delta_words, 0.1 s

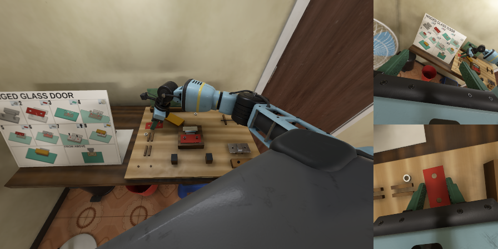R -172 471 432, -47 88 -4, -9 0 100, 44. L -413 77 -201, -24 37 90, 94 -14 31, 110. Base. Head -27 48. Camera 1364, 0 74 67, 100 0 0

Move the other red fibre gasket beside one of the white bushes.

R right 0 open 14 L right 0 B500500500 E501500
